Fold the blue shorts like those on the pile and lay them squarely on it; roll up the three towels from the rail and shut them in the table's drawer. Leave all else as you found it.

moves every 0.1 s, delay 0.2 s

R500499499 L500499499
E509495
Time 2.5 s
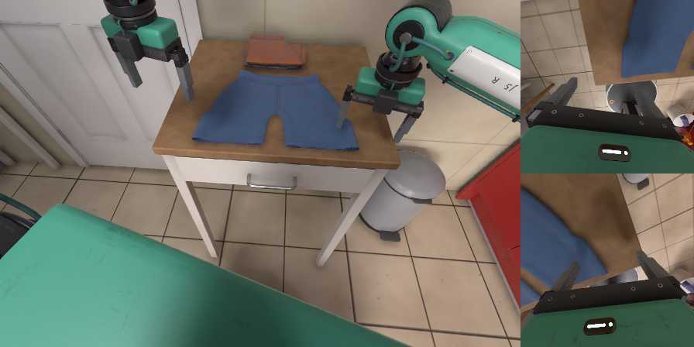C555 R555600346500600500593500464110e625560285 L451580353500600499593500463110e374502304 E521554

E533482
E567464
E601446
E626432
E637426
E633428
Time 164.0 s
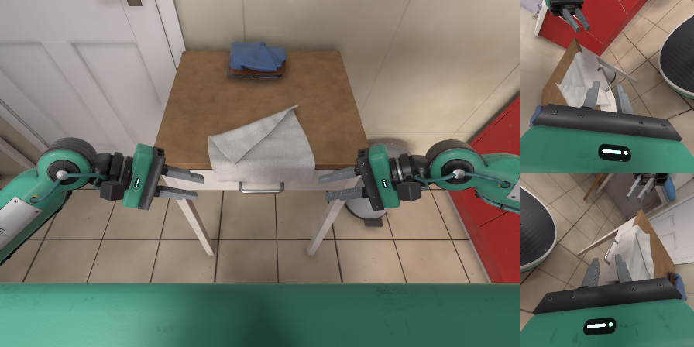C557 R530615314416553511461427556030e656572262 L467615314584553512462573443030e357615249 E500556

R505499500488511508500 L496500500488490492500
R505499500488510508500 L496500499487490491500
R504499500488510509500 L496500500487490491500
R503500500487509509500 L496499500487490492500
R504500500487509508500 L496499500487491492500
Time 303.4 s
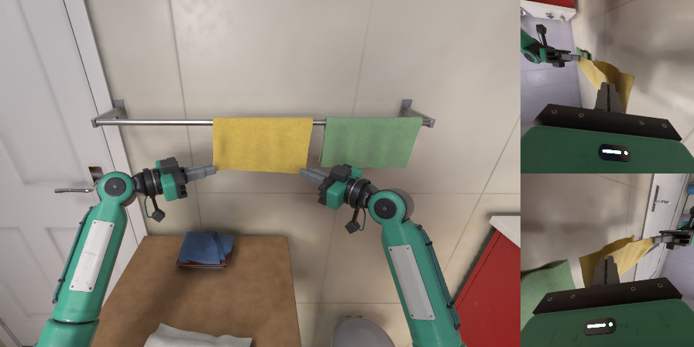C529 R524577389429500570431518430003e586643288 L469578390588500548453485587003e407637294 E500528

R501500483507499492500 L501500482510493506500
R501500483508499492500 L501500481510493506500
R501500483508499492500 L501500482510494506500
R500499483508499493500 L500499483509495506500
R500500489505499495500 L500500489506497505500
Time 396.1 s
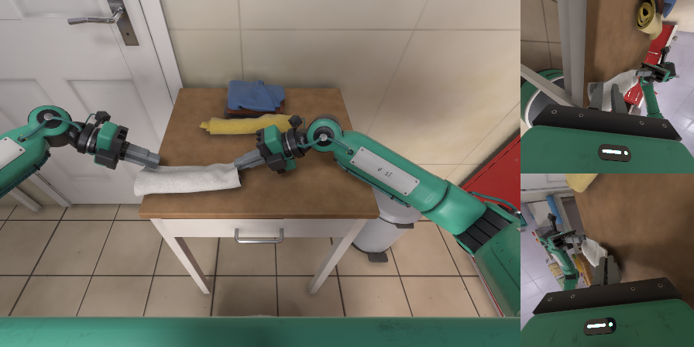C553 R483619345412548500548588500003e610614299 L435623349585552500552415500019e349594265 E500552

L498492500
L496491500499499499500
L493491500498499497500
L487494500497499494500
L481495500497498493500
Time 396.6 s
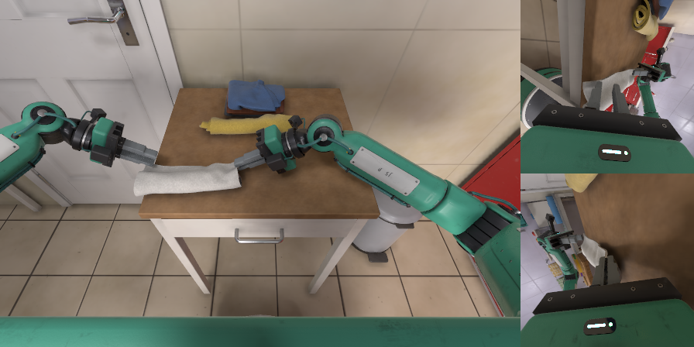C553 R483619345412548500548588500003e610614299 L433620349586551500551414502021e349593264 E500552

L479497500496498492500
L480499500496498491500
L483503500497499490500
L486507500497499490500
L489510500497499491500
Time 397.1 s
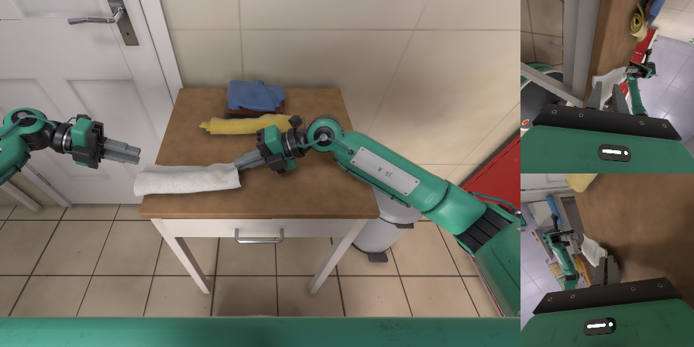C553 R483619345413548500548587500003e610614299 L423619349593537500537407510021e348594260 E500552

L491511500498500492500e510522499
L494508500499500494500e512524499
L498506499499500496500e509518499
L500502499e505509500
hold
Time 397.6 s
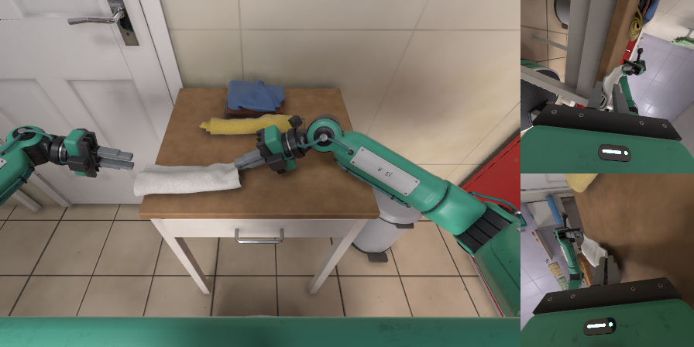C553 R483620345413548500548587500003e610615299 L418624350597525500524404513021e351601258 E500552

hold
L501499499
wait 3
L502498499
hold
L502499499
hold
hold
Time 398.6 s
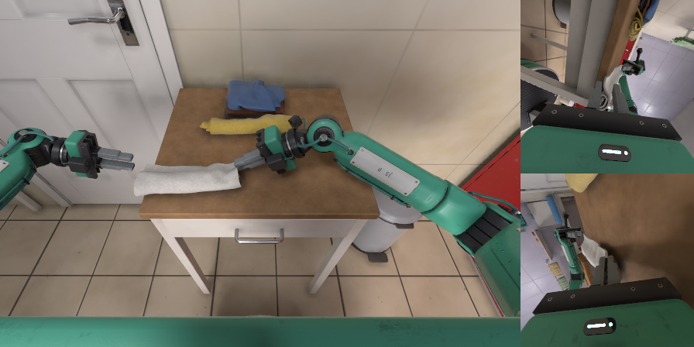C553 R483620345413548500548587500003e610614299 L418625350597524500524404514021e352603258 E500552

L502499499
L504501498
L506503498499500500500
L508504498
L510503498499499500500
L510503497
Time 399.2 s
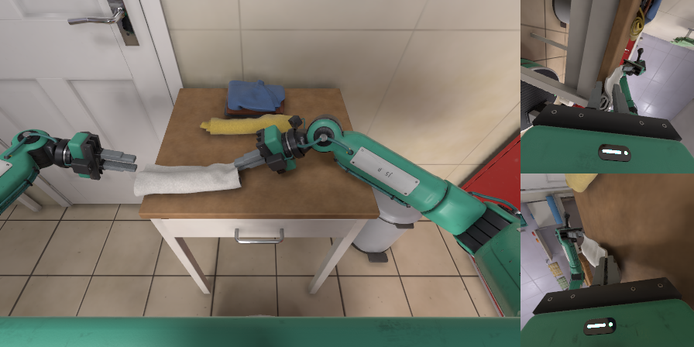C553 R483620345413548500548587500003e610614299 L420626349597524500524404514021e352604258 E500552

L510502498
L511501498
L511500499
L511500499
L509500499
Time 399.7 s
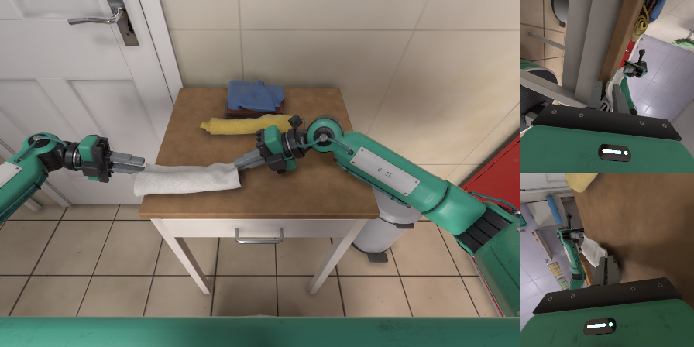C553 R483620345413548500548587500003e610614299 L426627349597524500524404515021e353606258 E500552

L506499499
hold
L501499499
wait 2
L501499499500500500480
hold
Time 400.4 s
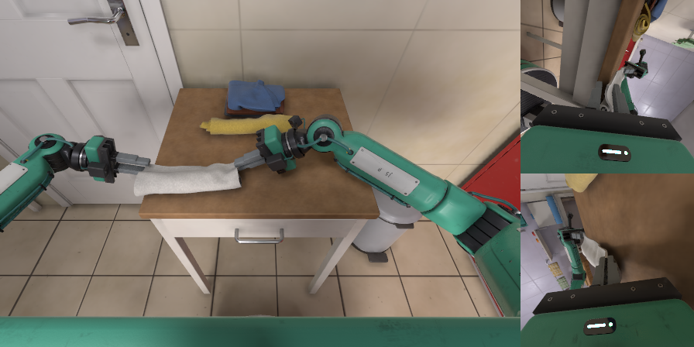C553 R483620345413548500548587500003e610614299 L428628349597524500523404515021e354607258 E500552

hold
hold
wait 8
R501498500499501501500 L501496499
R503496499498502503500 L502492498499500500500
R505493499495502506500 L503486497498500500500
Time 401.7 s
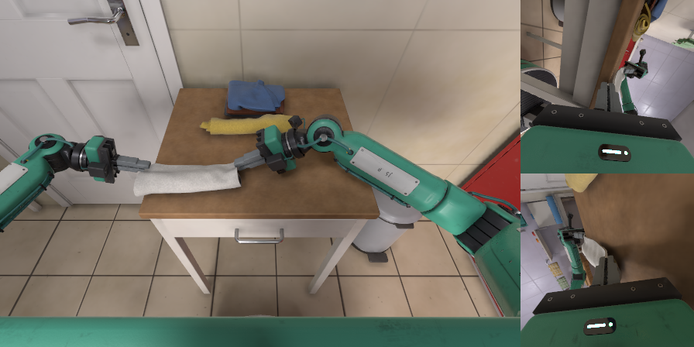C553 R483619345412548500548588500003e610615299 L428628349597524500523404515003e354607258 E500552

R507490499493503508500 L505481496497499500500
R509486499491504508500 L508476495496499500500
R511484497490505508500 L510474495495499500500
R513481497490505508500 L512474494494498499500
R516480498491505508500 L515475494493497498500
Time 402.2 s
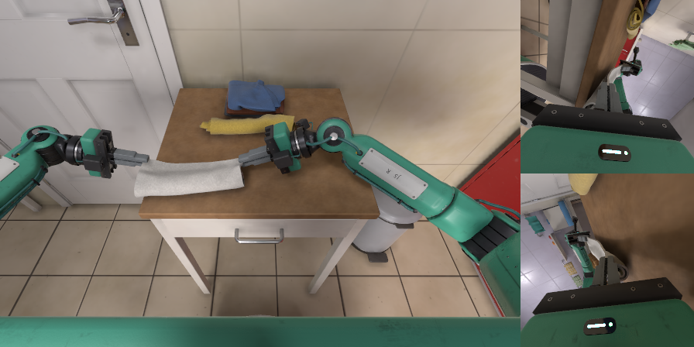C553 R487614345407537500537592485003e613617294 L431618347597524500523405522003e351603258 E500552

R518478497491504507500 L517475493493497498500
R519477497491504506500 L519475493492497497500e497493502
R519477497490504506500 L519476494491497496500e497493503
R519477498490504506500e515493492 L519476495491497496500e499496504
R518477498490504506500 L518475496491497497500
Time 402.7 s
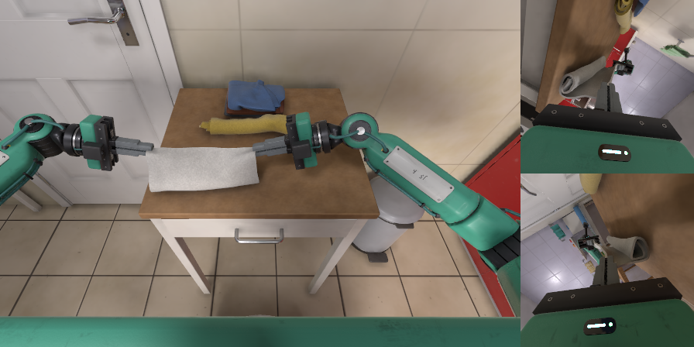C553 R496603344404526502524591466003e620615289 L440605345598520502517408536003e349599258 E500552

R518476498490504506500 L518475497490497497500
R518476498489503506500 L518475498490497496500
R518475499489502506500 L518475498489498496500
R517475499489502506500 L518475498489498496500
R517475498488502506500 L517475498489498496500
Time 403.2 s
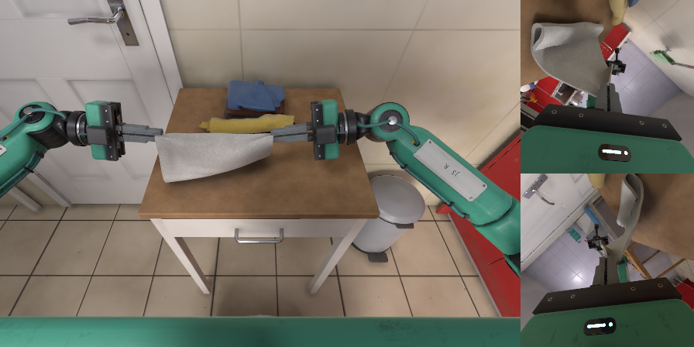C553 R505591344402517504513585448003e627612285 L449592344599514504510415552003e349597262 E500552

R517474498488502505500 L517475498488498496500
R517474499488502505500 L516475498488498496500
R516474499487502505500 L516475498487499497500
R516475499487502505500 L515475499487499497500
R515474499486502505500 L515474499487498496500
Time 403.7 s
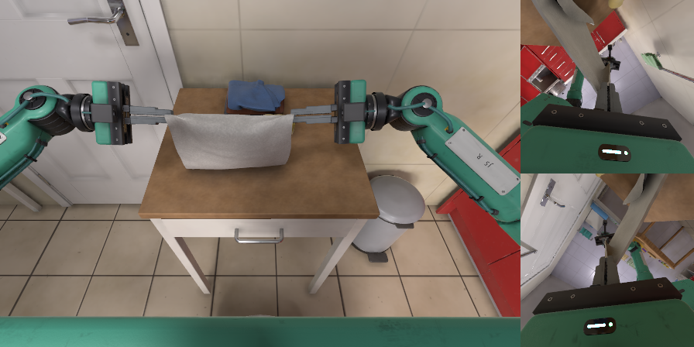C553 R513579344401510504504573432003e632608282 L457581344599509505503427568003e350596266 E500552

R514474499486502504500 L514474499486498496500
R513474500486501504500 L513474500485499497500e501487514
R513474502485501504500 L513474501485499497500e502487515
R513474503484501504500 L512474502485498497500
R512474502484501503500 L512474502485499497500
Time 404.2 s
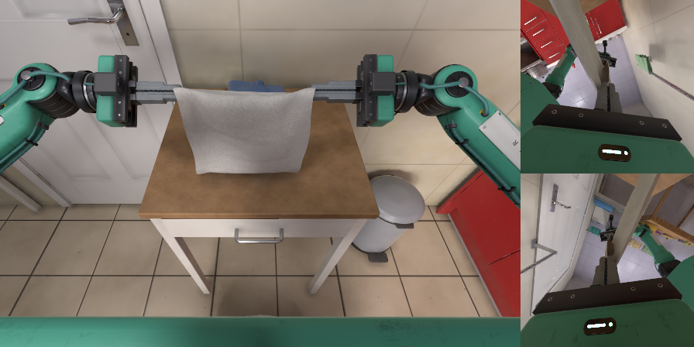C553 R521566344400504506497553415003e637602281 L464568344600504506497447585003e351591273 E500552

R511476502485501503500 L510476502485499497500
R509478502487501503500 L509479502487499497500
R506485502491501502500 L506485501490499498500
R503490501494500501500 L503490500494500499500
R501495500 L501495500497500499500
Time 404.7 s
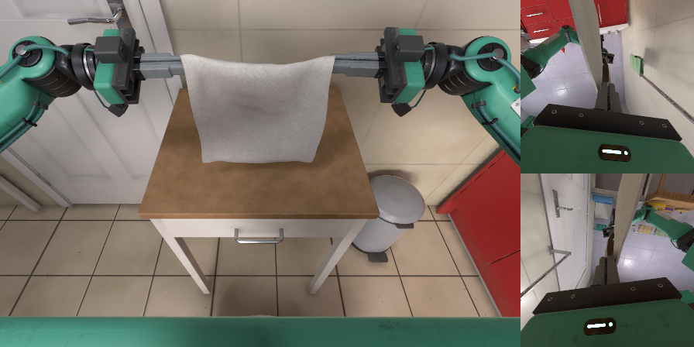C553 R526554346400500507494529405003e640595282 L470556346600500507493470595003e353586279 E500552

hold
hold
L500499498
hold
hold
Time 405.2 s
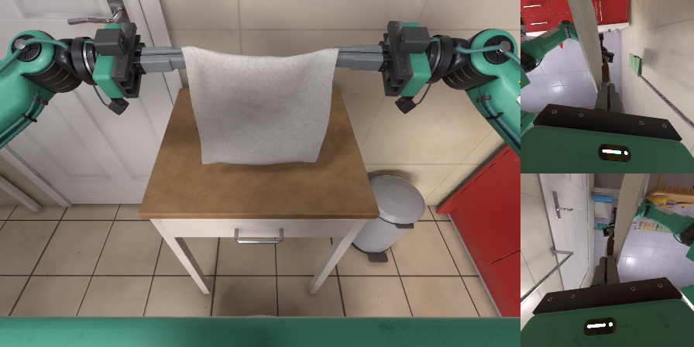C553 R527553346400500507494526404003e640593282 L470554346600499507493474596003e353585281 E500552

L499500499
L499500498
hold
hold
hold
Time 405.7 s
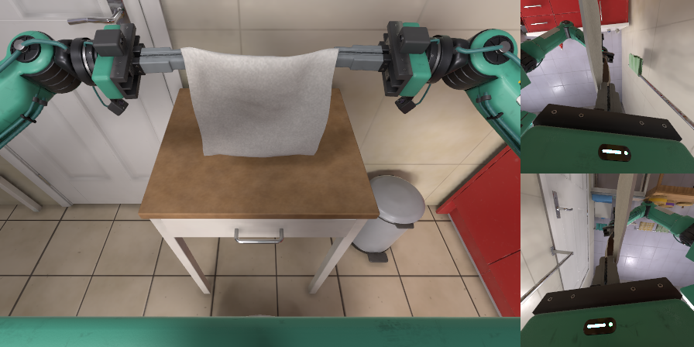C553 R527553346400500506494526404003e640593282 L470554346600499507493474596003e353585280 E500552

hold
hold
hold
hold
hold
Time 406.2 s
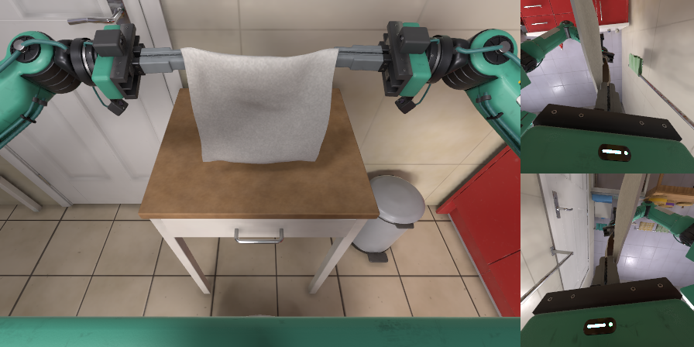C553 R527553346400500506494526404003e640593282 L470554346600499507493474596003e353585280 E500552

hold
hold
hold
hold
hold
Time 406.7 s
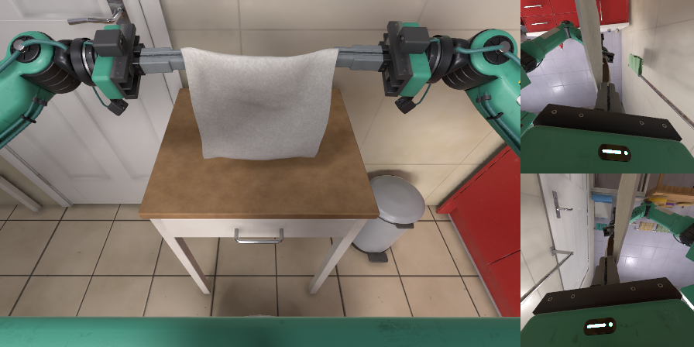C553 R527553346400500506494526404003e640593282 L470554346600499507493474596003e353585280 E500552

hold
R501499499493501501500 L499499499493500500500
R501499499486501501500 L499499500485500500500
R501499499482500501500 L499499500482500499500
R501500500482500501500 L500499500482500499500
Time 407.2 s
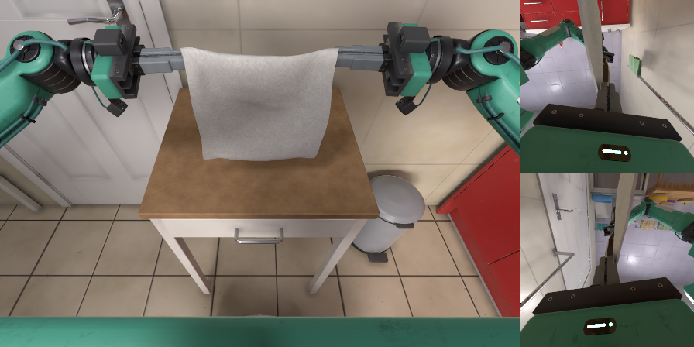C553 R527552346400500507493516402003e641592282 L470554346600500507493484598003e353583280 E500552

R501500500482500501500e504491500 L500500500482500499500
R500500500482500502500 L500499500483500499500
R500500500482500502500 L499499500483500499500
R501500500482500501500 L499499500482500499500
R501499500482500501500 L500500500482499499500
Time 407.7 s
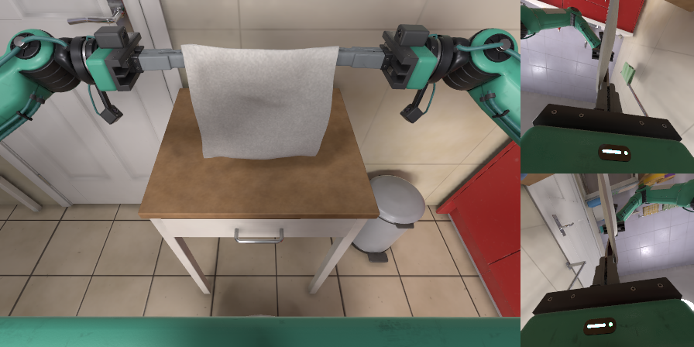C553 R527553347400500507493487401003e643589282 L470554347600500507493513599003e352581280 E500552

R501500500482500501500 L500500500482499499500
R500499500483500501500 L499500500482500499500
R500500500482500501500 L499499500482500499500e499492501
R500500500482500502500 L500500500482500499500
R501500500482501502500 L500500500482500499500
